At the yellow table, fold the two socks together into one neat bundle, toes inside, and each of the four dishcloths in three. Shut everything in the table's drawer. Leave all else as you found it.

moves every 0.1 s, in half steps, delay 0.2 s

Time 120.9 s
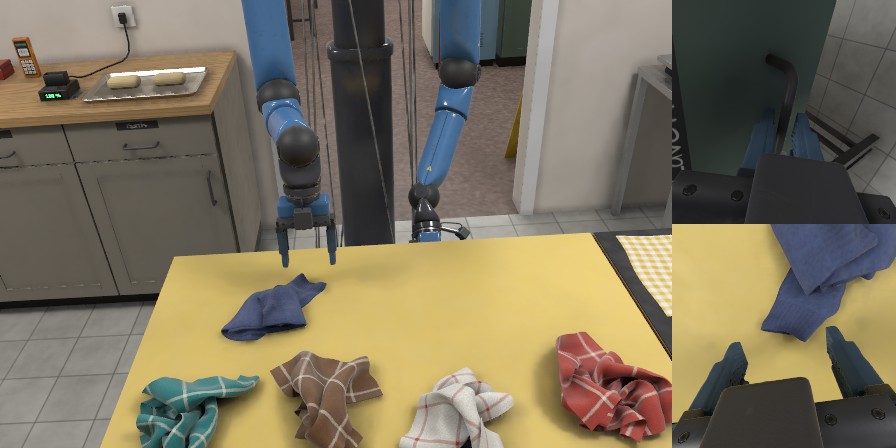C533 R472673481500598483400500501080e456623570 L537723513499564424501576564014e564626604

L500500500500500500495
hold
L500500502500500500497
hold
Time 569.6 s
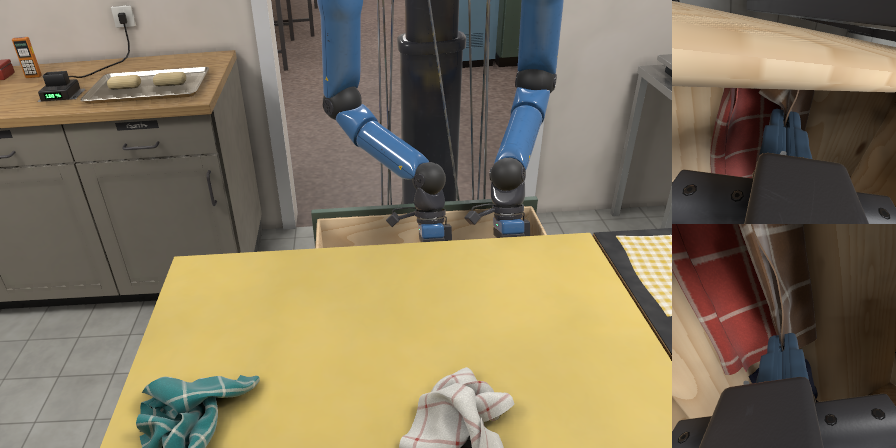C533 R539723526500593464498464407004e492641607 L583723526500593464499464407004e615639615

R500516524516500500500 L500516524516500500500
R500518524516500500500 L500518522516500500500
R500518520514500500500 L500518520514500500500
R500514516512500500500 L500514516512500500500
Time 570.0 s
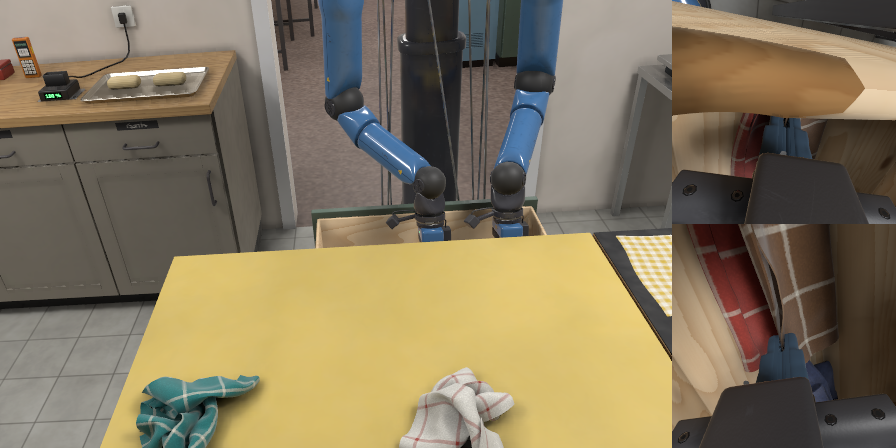C533 R539727531500597475498475403004e493641605 L583727531500597475499475403004e614640613

R500510512508500500500 L500508512508500500500
R500504506504500500500 L502504506
hold
hold
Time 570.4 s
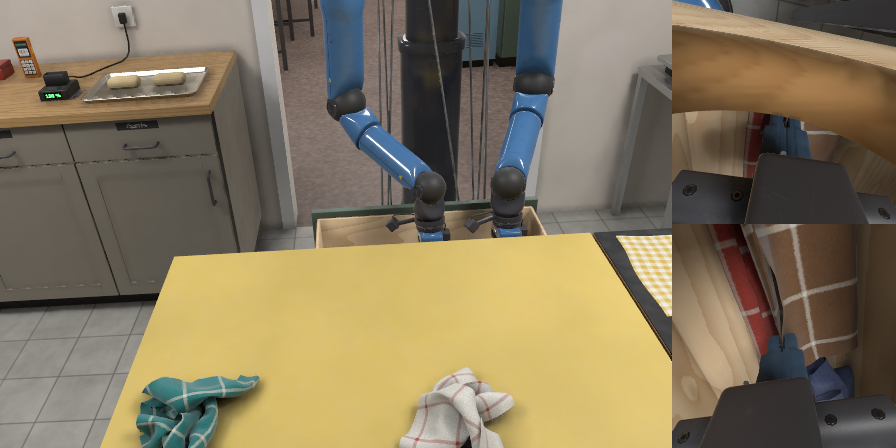C533 R539730535500599484498484401004e494641604 L583730535500599484499484401004e613640611

hold
R500500500500498500505 L500500502502500500504
R500500502502498500513 L500500504504500500513
R500500506504500500500 L500498506504500500500
R500498508506502500524 L500498508506500500524
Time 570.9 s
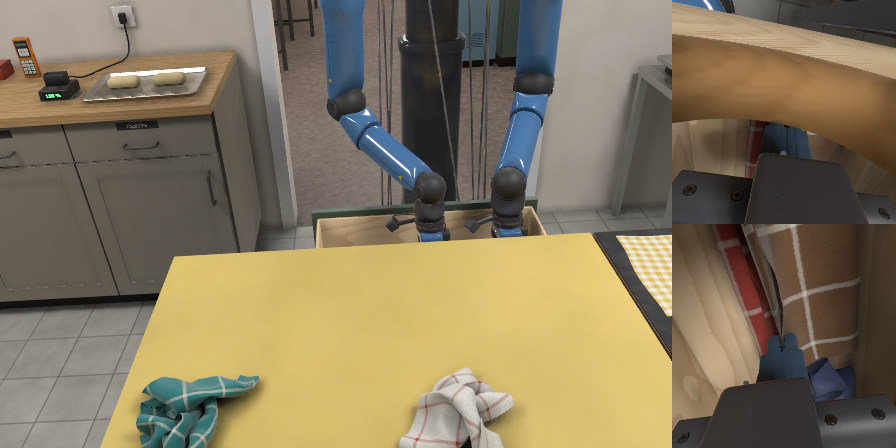C533 R539730535500599485499485401004e494641604 L583730535500599485499485401004e612640611

R500498510508500500500 L500500510506500498500
R500498510508500500533 L500500510508500498530
R500498510508500500500 L500498510508500500500
R500498512508500500500 L500496512508500502500
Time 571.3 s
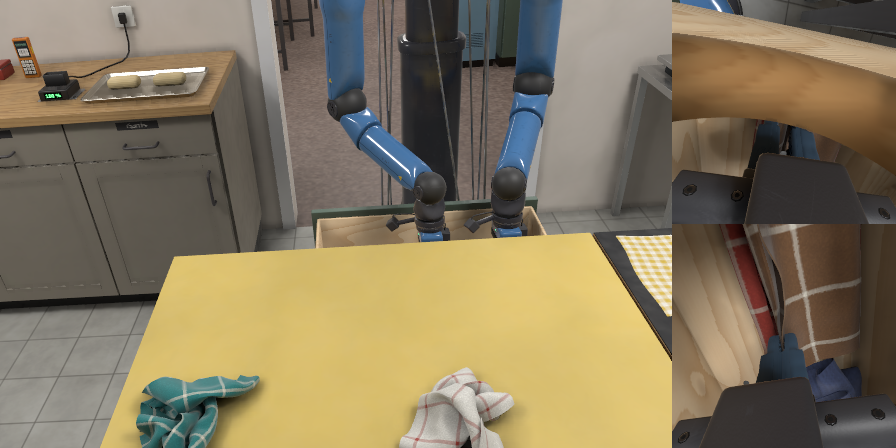C533 R539730537500599489499489401009e495641603 L583730537501599489499489401028e612640611

R500498516510500500500 L500498516512500500500
R500496518512500500500 L498496516512500500500
R500494510508500500500 L500494510508500500500
R500490504504500500500 L502490504
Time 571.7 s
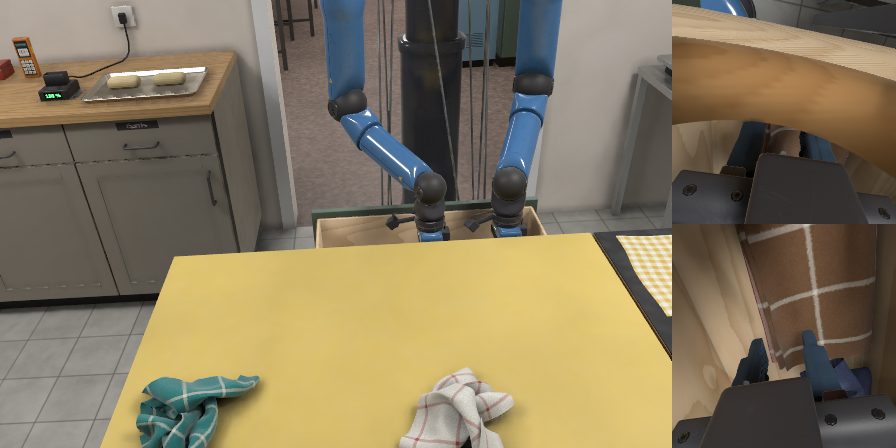C533 R539730540500600495499495400037e495641603 L583730540500600496499496400036e612640610

R500480500 L500480500
R500468498 L500468500
R500460496498500500500 L500458496498500500500
R500452494496500500503 L500452492496500500503
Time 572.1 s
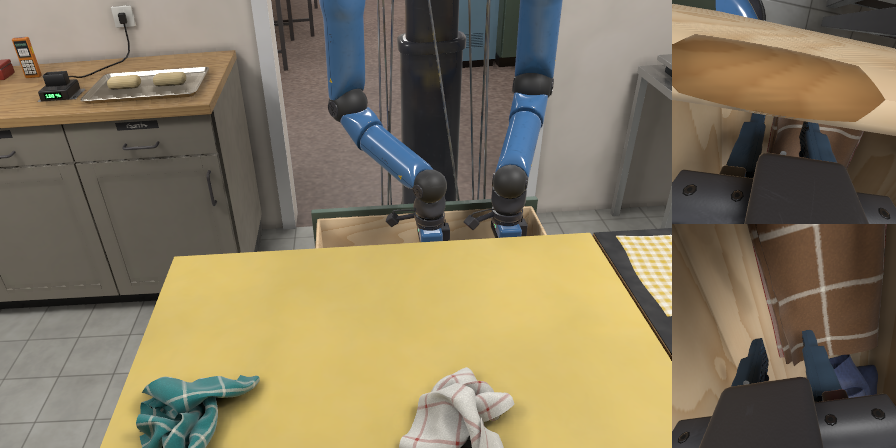C533 R539726541501600499499499400037e495641604 L583726541500600499499499400036e612640611

R500440488492500502500 L500442488494500500500
R500430482488500502500 L500430482490500500500
R500418476486500500500 L500418474484500500500
R498410472482500500500 L500412470482500500500
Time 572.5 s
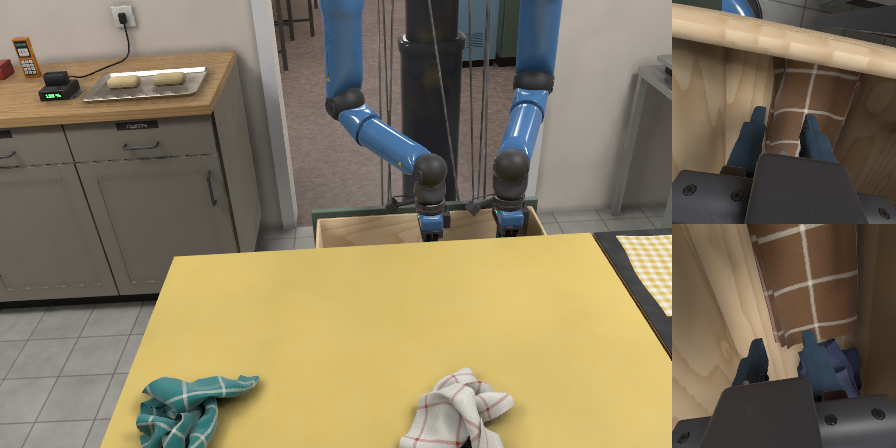C533 R539716540500600496499496400037e493641606 L583716539500600496499496400036e613640614

R498412468480500500500 L498412470480500500500
R500414468478500500500 L498414468478500498500
R500414466476500500500 L500416466476500498500
R500418464474500502500 L500416464474500500500
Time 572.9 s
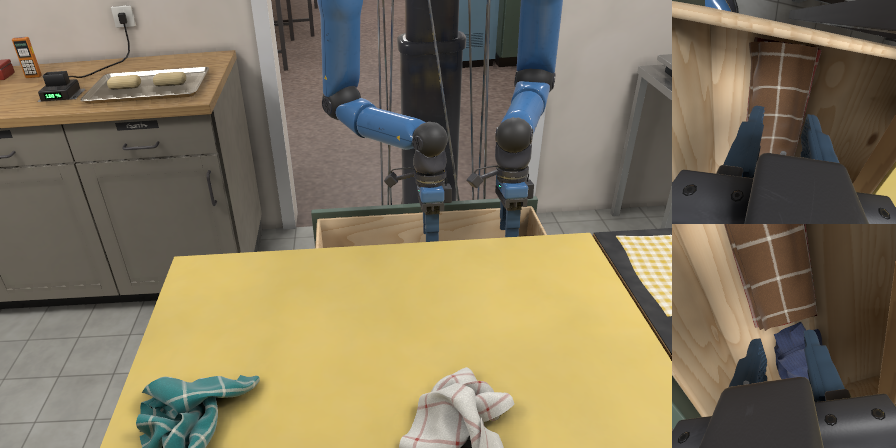C533 R538695533500598481499481402040e491641609 L583695533500598481499481402039e615639617

R498428464476500502500 L500426464476500500500
R496436460480500500500 L502438460480500500500
R486444456482500500500 L506446454482500500500
R472452452484500500500 L512452452484500500500
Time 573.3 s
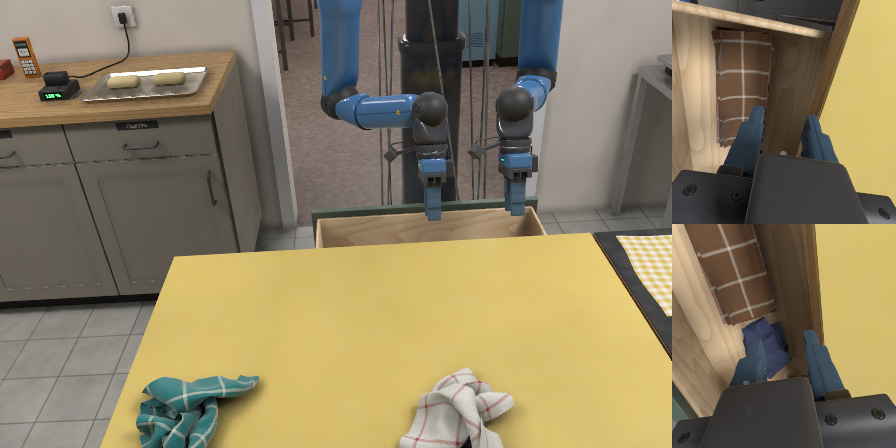C533 R538679526500594465499465406040e490641608 L583679526500594465499465406039e616639618

R456458450486500500500 L518456450486500500500
R442460448486500500500 L526460448486500500500
R430466446488500500500 L532466446488500498500
R424474444490502502500 L534472444490500498500
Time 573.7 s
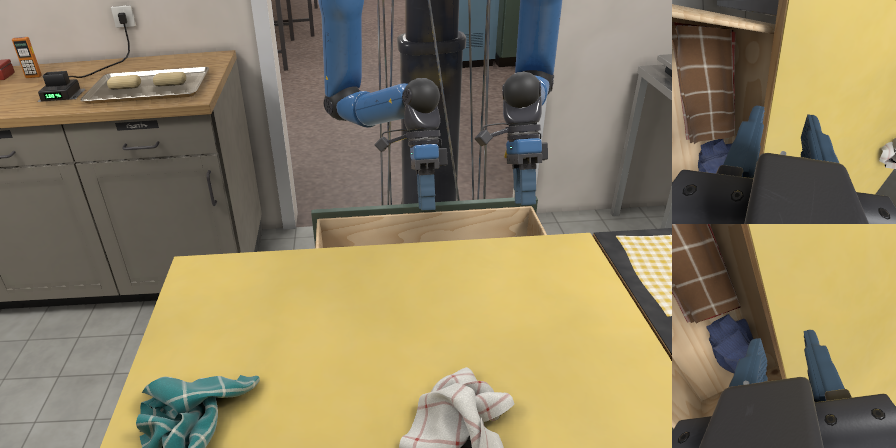C533 R530667514500588453499453412040e493641608 L586667514499588453499453412039e611640613

R434484454492502502500 L528484454494500500500
R454492468 L520492468
R476496484 L512496484498500500500
R492498496 L504498496
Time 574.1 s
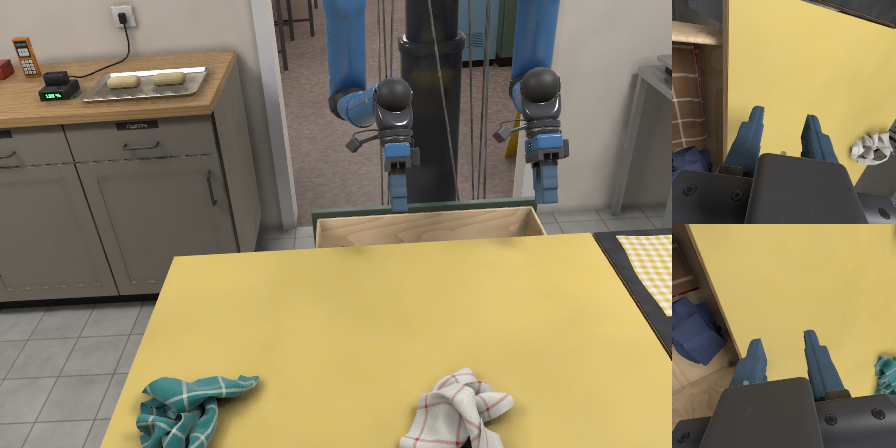C533 R517662504500585448499448415040e496641607 L592662504500585448499448415039e608641607

hold
hold
hold
hold
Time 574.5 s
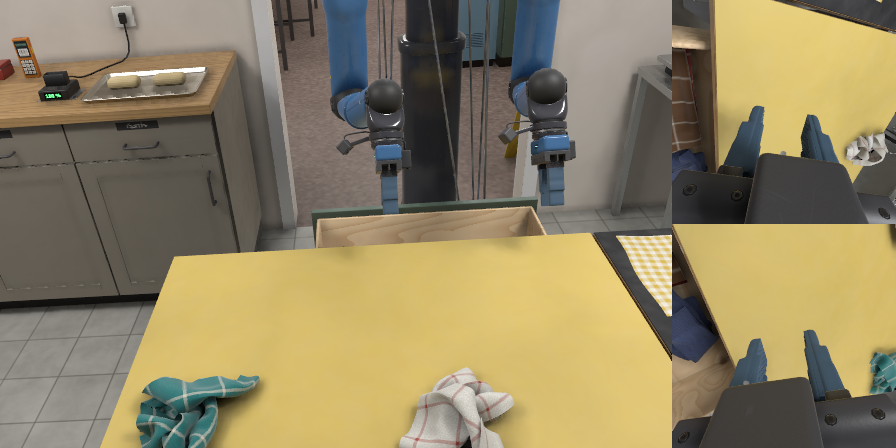C533 R513661502499585447499447415040e497641606 L593662502499585447499447415039e608641606

hold
R502500500
hold
hold
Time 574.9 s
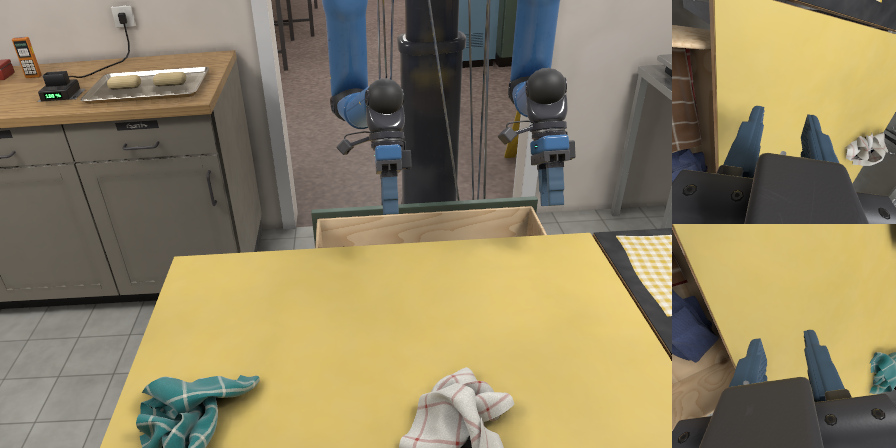C533 R514662502499585447499447415040e497641606 L593662502500585447499447415039e608641606

hold
R490494484498506496500 L502496498498500500500
R478486468498516492500 L502490494494500500500
R466480454498524488500 L502484492492500500500
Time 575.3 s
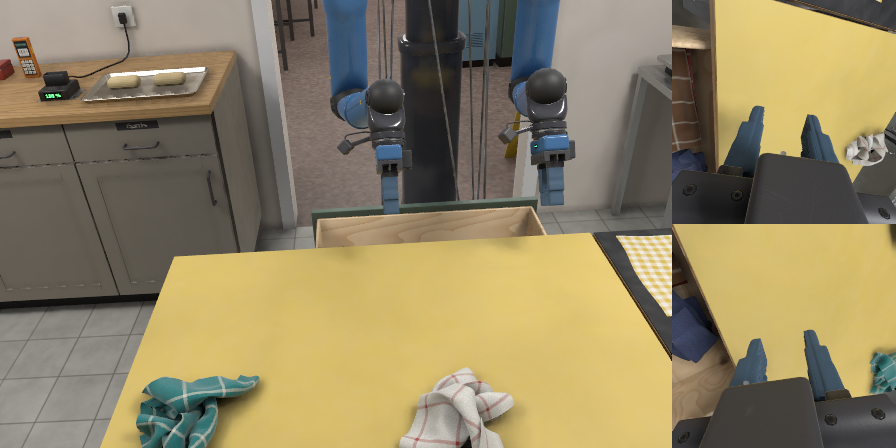C533 R513661501499585447497447416040e497641605 L594661502500585447499447415039e608641606

R460478444498530486500 L504480490490500500500
R458476440498532486500 L506480490490500500500
R458474440498532486500 L506480490490500500500
R458476444498532486500 L504480490490500500500
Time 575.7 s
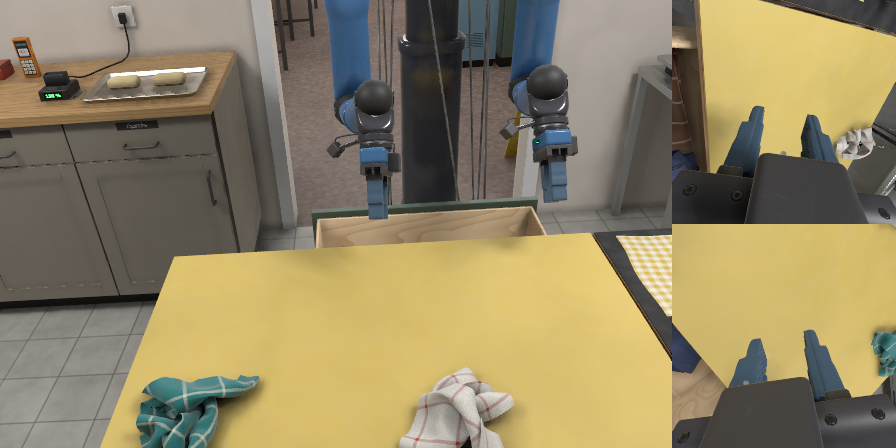C533 R506657491497584446477447419040e499641597 L594658500499581442499442419039e608641607

R458478444496532486500 L504480492490500500500
R456478446496530486500 L504480492492500500500
R456480446496530486500 L504480490492500500500
R458482446496532484500 L502480490492500500500
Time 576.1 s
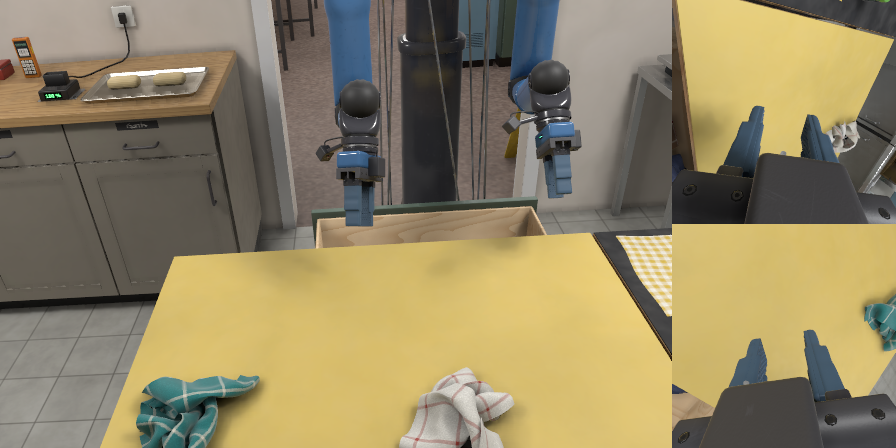C533 R495652477493583445449450430040e498640580 L595653498499576435499435424039e608641607

R458482448496532484500 L502482490492500500500
R458484450496532486500 L502480490492500500500
R458486452496530486500 L500480490494500500500
R458488454496530484500 L500480490494500500500
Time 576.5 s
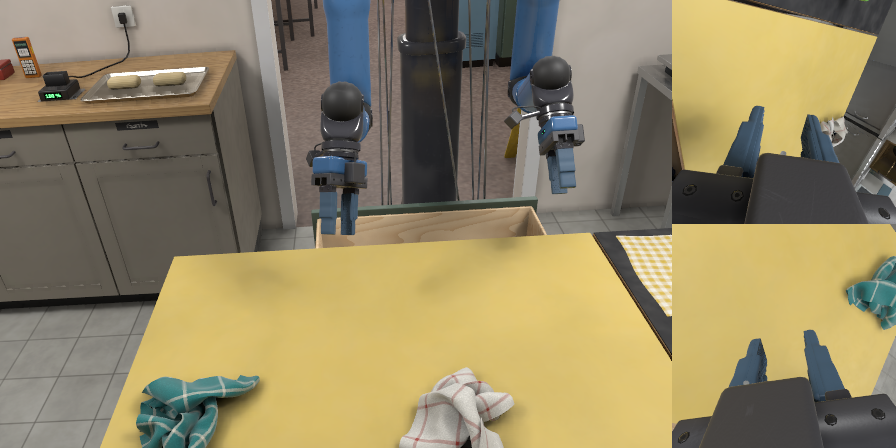C533 R485648465489583445428455447040e496636568 L596649495499572431499431428039e608641607

R458488454496532484500 L500480490494500500500
R458490454496532484500 L500480490496500504500
R460490456496530484500 L500480492496502506500
R460490456494530484500 L500480492496502510500
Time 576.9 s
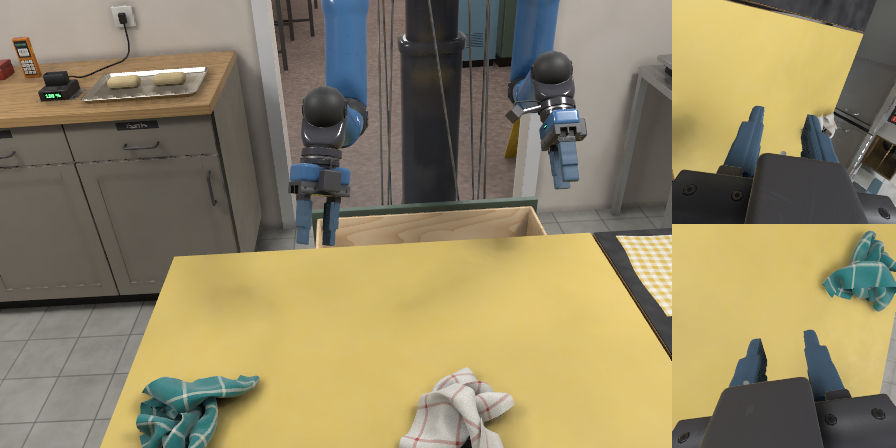C533 R476646455486583446413464467040e493632558 L596644493498570428500428430039e607641605

R460490458494530486500 L500480490496502512497
R458490460496530486500 L500482490496502514500
R458490458496530484500 L500482490496502516500
R458492460494532484500 L500480490496504518500
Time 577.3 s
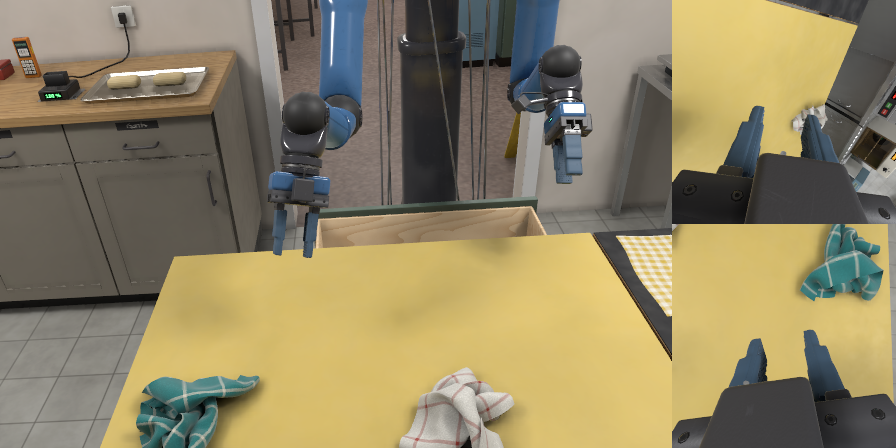C533 R468644446484583446405473487040e490628551 L596641491492567427504427432039e607641603

R458494462494532484500 L500480492496504520500
R460494462494530484500 L500480492496504522500
R460492462494530484500 L500480492496506522500
R460494464494530484500 L500482490498506522500
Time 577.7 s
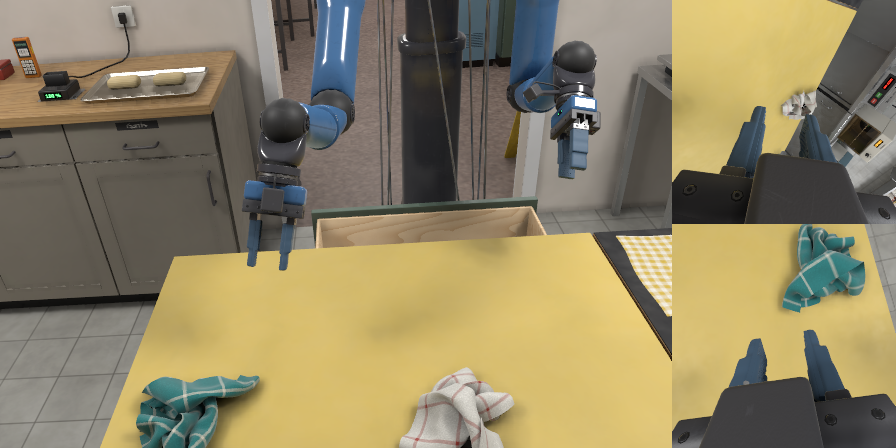C533 R457642436481583447402487514040e485620541 L596636489479563425515426434036e606641601

R460496466494530486500 L500482490498504522497
R468498474496524490500 L500486494498504518500
R478498484496516492500 L500490496500502512500
R490498494 L500494498500502506497
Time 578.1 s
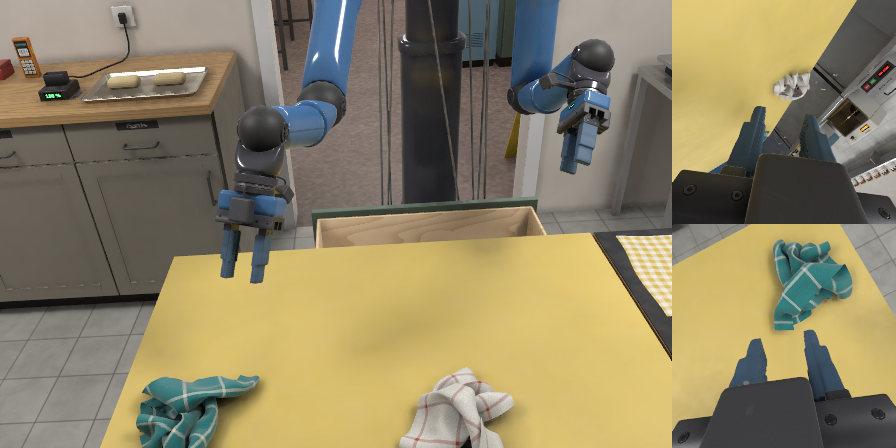C533 R449642429479583448406497534040e482614535 L596633487468558425523428435036e606641598

R498498500
R500498500500500500500
hold
hold
